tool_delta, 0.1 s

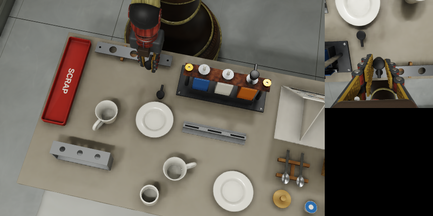R -39 1106 560, 0 100 0, -98 0 21, 26. Camera 1221, 0 94 34, 100 0 0

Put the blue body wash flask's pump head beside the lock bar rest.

R500499548500501500495
